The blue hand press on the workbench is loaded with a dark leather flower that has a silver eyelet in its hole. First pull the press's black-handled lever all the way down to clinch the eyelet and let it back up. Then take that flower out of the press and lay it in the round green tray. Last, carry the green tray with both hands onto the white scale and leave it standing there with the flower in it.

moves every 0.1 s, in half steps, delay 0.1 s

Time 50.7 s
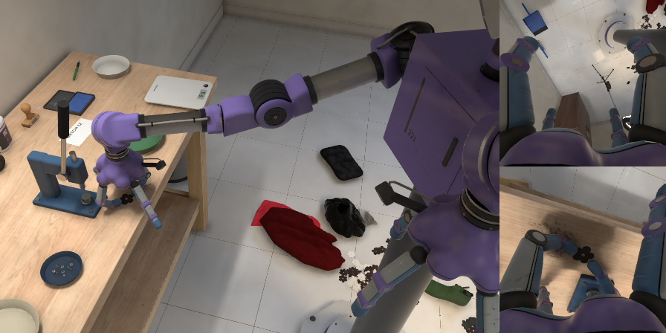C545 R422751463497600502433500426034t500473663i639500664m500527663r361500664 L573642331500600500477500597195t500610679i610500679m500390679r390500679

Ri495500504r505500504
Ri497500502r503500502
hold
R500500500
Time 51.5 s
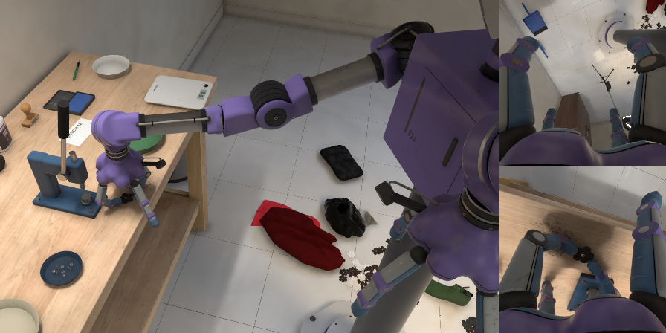C545 R422749463497600503433500426034t500473663i627500672m500527663r372500672 L573642331500600500477500597195t500610679i610500679m500390679r390500679

R500482500
R500482500
R500482500
R500482500
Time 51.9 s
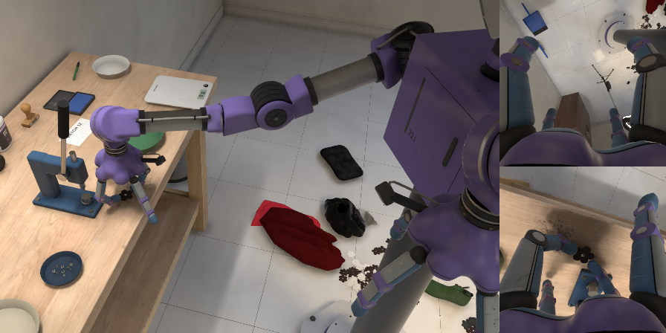C545 R422745463497600503433500426034t500473663i626500673m500527663r373500672 L573642331500600500477500597195t500610679i610500679m500390679r390500679

R500488500
hold
hold
R501488502
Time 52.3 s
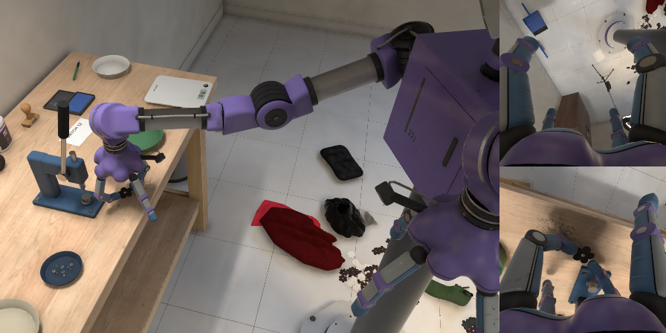C545 R422744463497600502433500426034t500473663i626500673m500527663r373500672 L573642331500600500477500597195t500610679i610500679m500390679r390500679

R500476506
R499468519
R500468533
R501470551499496498500
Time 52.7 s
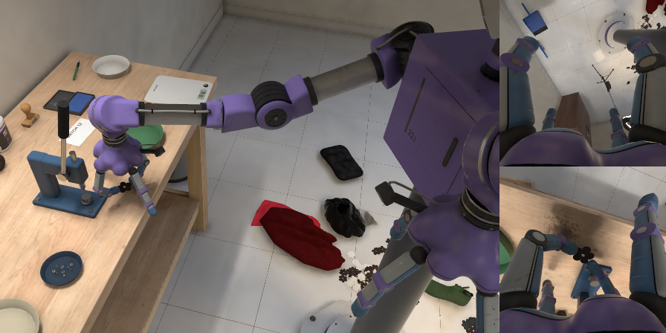C545 R422738466497600502433500426034t500473663i626500673m500527663r373500672 L573642331500600500477500597195t500610679i610500679m500390679r390500679

R501474566499492498500
R499480575499490498500
R499486581499488498500
R500490585499486498500
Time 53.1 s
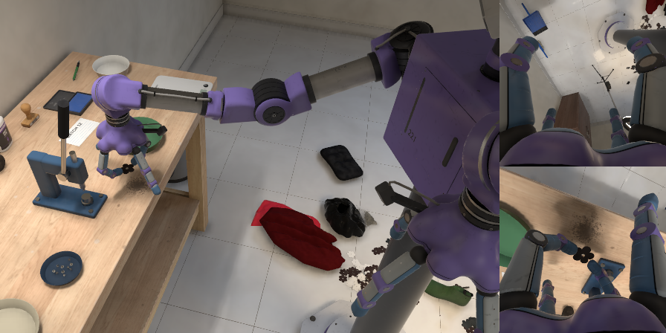C545 R422733482498600502438500421034t500473663i626500673m500527663r373500672 L573642331500600500476500597195t500610679i610500679m500390679r390500679

R500492585499486498500
R499496583499484498500
R499498583499484498500
R500500585499486498500
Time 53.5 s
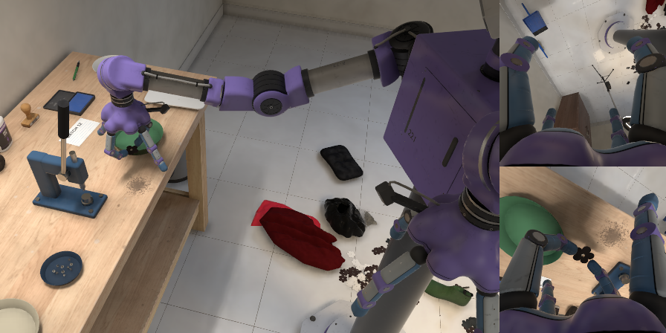C545 R422732497499600501446500416034t500473663i626500673m500527663r373500672 L573642331500600500476500597195t500610679i610500679m500390679r390500679

R500502585500488500500
R499508583500490500500
R500518579500492500500
R499530566
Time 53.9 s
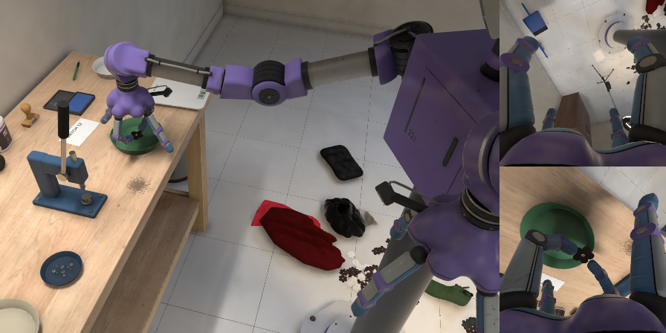C545 R422734517499600500455500411034t500473663i626500673m500527663r373500672 L573642331500600500477500597195t500610679i610500679m500390679r390500679

R500540554500498500500
R498546533
R500546515
R501538502
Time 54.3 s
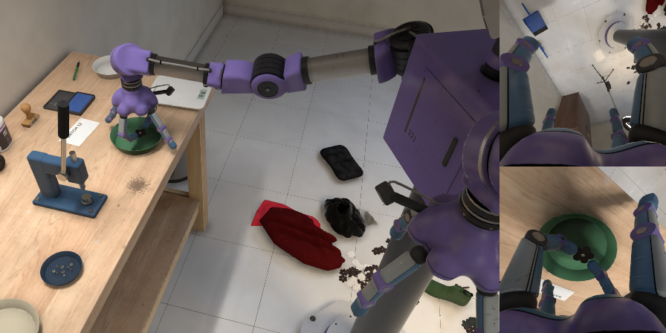C545 R422743525500600500455500411034t500473663i626500673m500527663r373500672 L573642331500600500477500597195t500610679i610500679m500390679r390500679

R500528500
R498514501
hold
hold
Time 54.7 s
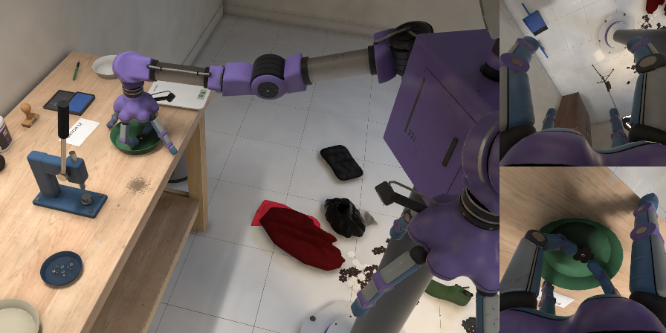C545 R422747525499600500455500411034t500473663i626500673m500527663r373500672 L573642331500600500477500597195t500610679i610500679m500390679r390500679

hold
hold
Rt500504498i502500499r498500499
hold
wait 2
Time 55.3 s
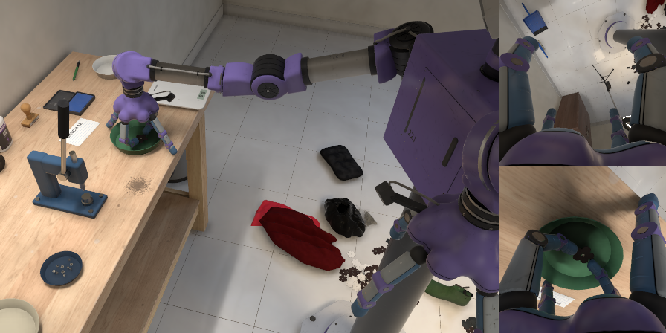C545 R422747525499600500455500411034t500473664i627500673m500527663r372500672 L573642331500600500477500597195t500610679i610500679m500390679r390500679

Ri501500499r499500499
Ri501500499r499500499
hold
hold
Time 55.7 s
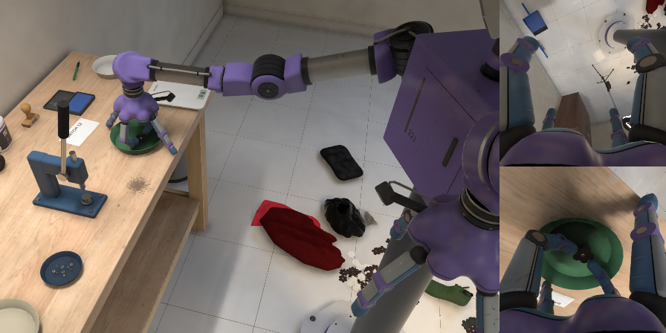C545 R422747525499600500455500411034t500473664i624500674m500527663r371500671 L573642331500600500477500597195t500610679i610500679m500390679r390500679

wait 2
R500502500
R500506500
R500508500
hold
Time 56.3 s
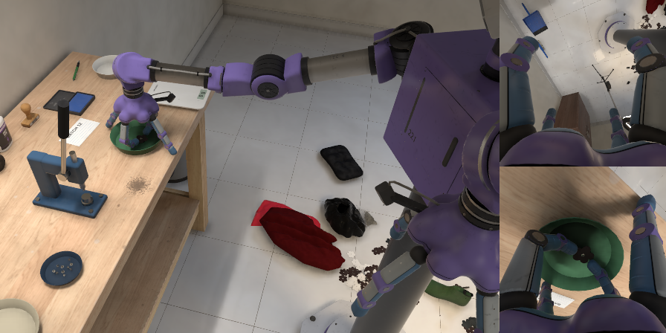C545 R422748525500600500455500411034t500473664i624500674m500527663r371500670 L573642331500600500477500597195t500610679i610500679m500390679r390500679

hold
Ri502500499r499500499
hold
hold
Ri502500499r498500498
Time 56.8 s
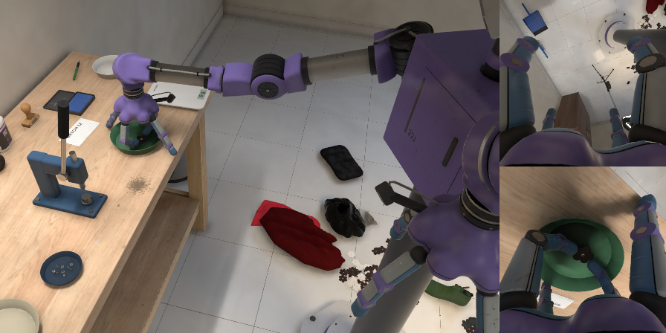C545 R422748525500600500455500411034t500473664i625500674m500527663r370500670 L573642331500600500477500597195t500610679i610500679m500390679r390500679

Ri502500499
Rr498500498
Ri502500499r498500498
R499502498i502500498r498500498
R499504498i502500498r498500498
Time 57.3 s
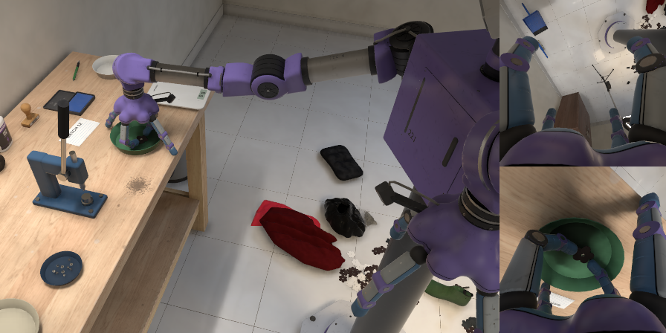C545 R422748525499600500455500411034t500473664i627500672m500527663r368500668 L573642331500600500477500597195t500610679i610500679m500390679r390500679

R500506500
R501506502i503500498r498500498
R501508502r498500498
R500508500r498500498
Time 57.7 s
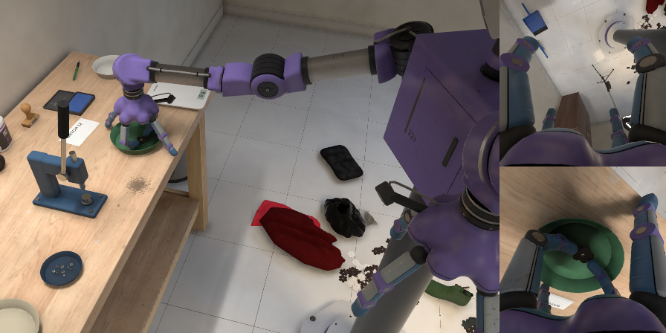C545 R422749525500600500455500411034t500473664i626500673m500527663r366500666 L573642331500600500477500597195t500610679i610500679m500390679r390500679

Rr497500497
Rr496500497
R498506501r496500497
hold
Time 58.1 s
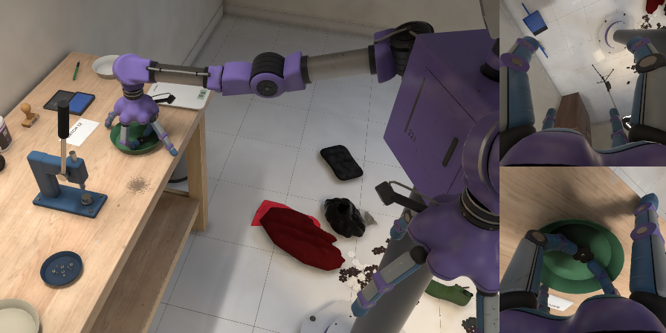C545 R422749525501600500455500411034t500473664i626500673m500527663r362500663 L573642331500600500477500597195t500610679i610500679m500390679r390500679

hold
R498504501t500502499i501500499m500496498
Rt500499500i501500500m500499500r501500501
R498502501t500498500m500502500
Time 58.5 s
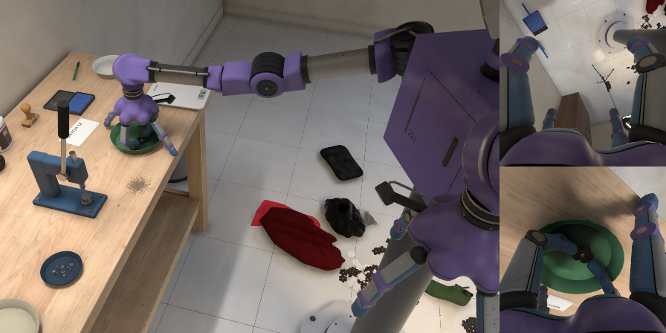C545 R422749525501600500455500411034t500473664i626500673m500527663r361500661 L573642331500600500477500597195t500610679i610500679m500390679r390500679

R498500501t500496500m500505500
R498492501t500495500i498500501m500506500
R498482501i501500500
R501470502i503500498r498500499
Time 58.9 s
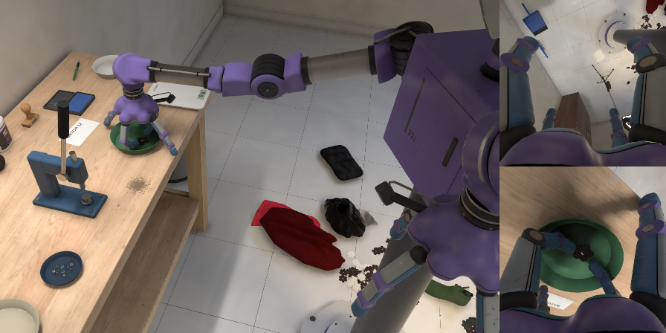C545 R422747525500600500455500411044t500468664i626500673m500532663r362500662 L573642331500600500477500597195t500610679i610500679m500390679r390500679

R502462501i512500492r496500498
R505452505t500501499i508500494r494500497
R508448506i515500489r495500497
R511454510m500500499
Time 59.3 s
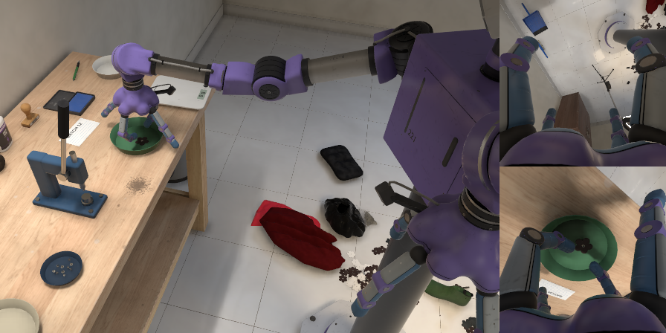C545 R423737525499600501455500411044t500468663i633500668m500532663r355500658 L573642331500600500477500597195t500610679i610500679m500390679r390500679

R513464511i508500493
R510480506i505500496r499500499
Ri505500496
R500500500i505500496
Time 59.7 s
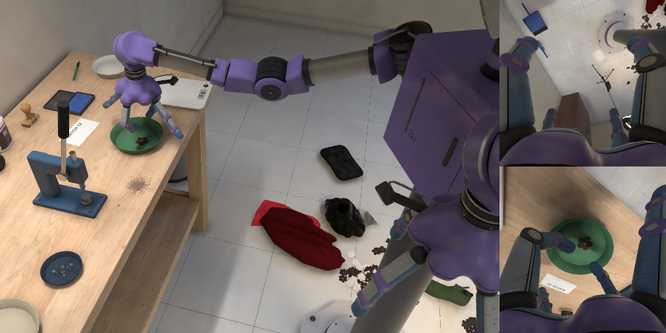C545 R425733527499600500455500411044t500468663i640500663m500532662r356500659 L573642331500600500477500597195t500610679i610500679m500390679r390500679

Ri505500496
Ri504500496
Rt500497503i501500499m500503503r499500499
Rt500481512i493500505m500518512r508500505
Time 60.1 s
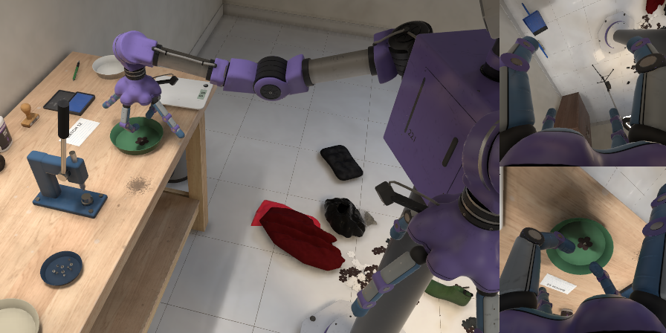C545 R425732527499600500455500411045t500468663i643500661m500533663r356500660 L573642331500600500477500597195t500610679i610500679m500390679r390500679

Rt500453519i481500513m500548520r521500514
Rt500439514i478500514m500564514r528500516
Rt500444504i477500511m500558504
Rt500466497m500536497r512500504
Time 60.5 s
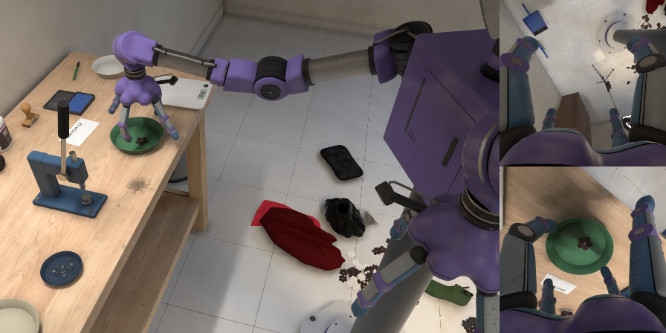C545 R425732527499600500455500411168t500406682i616500679m500594682r385500678 L573642331500600500477500597195t500610679i610500679m500390679r390500679

Rt500484496r506500501
Rt500495498m500505498
hold
hold
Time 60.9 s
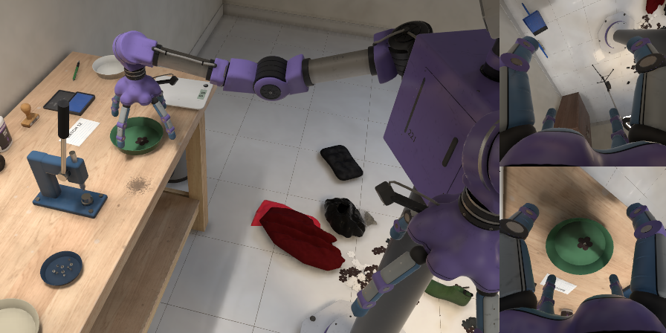C545 R425732527499600500455500411195t500390679i610500679m500609679r391500679 L573642331500600500477500597195t500610679i610500679m500390679r390500679

hold
R505496505498504501500t500513500i488500499m500489500r512500500
R511492510494510502500m500488500
R515490517490518503500t500511500i490500499m500488500r511500500
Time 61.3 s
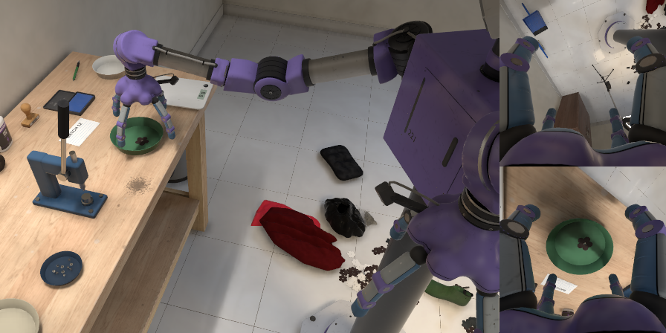C545 R426732528499600499452498412180t500401679i600500679m500600679r400500679 L573642331500600500477500597195t500610679i610500679m500390679r390500679

R513490519488522503500t500506500i489500500m500489500r510500500
R516492521488526503500t500505500i488500500m500489500r511500500
R516490521484530502500t500505500i488500500m500489500r511500500
R516492523482532503500t500506500i489500500m500489500r511500500
